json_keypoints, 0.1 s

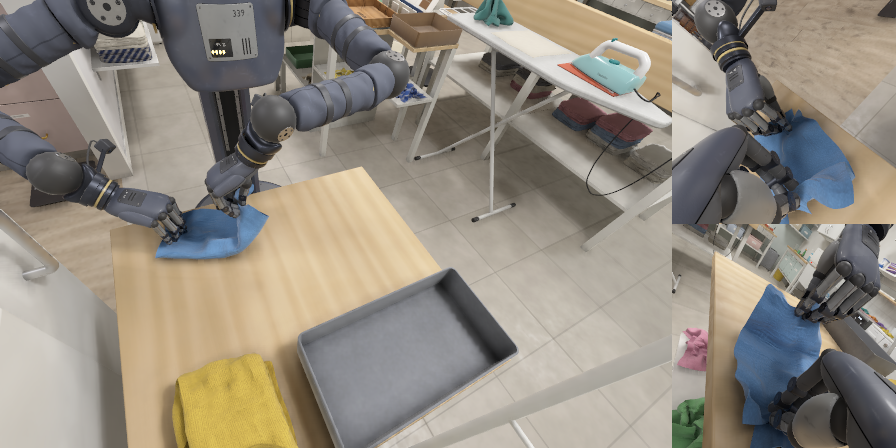R 431 -230 819, 9 28 -96, 47 83 29, 0, tips 16 43 124, 22 52 126, 4 44 123, -12 47 122, -28 49 109. L 467 -102 892, 2 10 -99, 22 97 10, 0, tips 15 -38 124, 21 -51 126, 5 -50 126, -12 -47 122, -28 -49 109. Base. Camera 929 -160 1389, -52 36 -77, 44 89 12
{"right": {"points": [419.3, -263.0, 933.8, 425.9, -238.3, 816.2, 435.4, -221.7, 821.9], "thumb": [16.0, 43.3, 123.9], "index": [22.2, 52.4, 126.3], "middle": [4.4, 44.0, 123.2], "ring": [-12.3, 46.7, 121.7], "little": [-27.9, 48.8, 109.4]}, "left": {"points": [463.8, -114.1, 1011.0, 468.7, -92.1, 892.7, 464.3, -111.5, 890.6], "thumb": [15.4, -37.6, 124.3], "index": [20.7, -51.4, 125.6], "middle": [4.9, -50.3, 126.0], "ring": [-12.2, -47.0, 121.6], "little": [-27.7, -49.1, 109.2]}, "base": [0.0, 0.0, 0.000]}

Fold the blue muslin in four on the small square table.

{"right": {"points": [413.5, -270.2, 930.5, 425.3, -239.0, 814.8, 435.2, -223.0, 821.8], "thumb": [21.1, 82.0, 100.2], "index": [17.9, 24.4, 112.3], "middle": [4.9, 36.9, 119.1], "ring": [-12.3, 46.6, 121.7], "little": [-27.8, 48.8, 109.4]}, "left": {"points": [457.7, -138.0, 1016.7, 462.8, -116.2, 898.4, 458.4, -135.6, 896.3], "thumb": [20.5, -77.7, 101.4], "index": [18.9, -28.9, 113.5], "middle": [5.0, -36.9, 118.6], "ring": [-12.2, -47.4, 121.4], "little": [-27.5, -49.7, 109.2]}, "base": [0.2, 0.0, 0.000]}
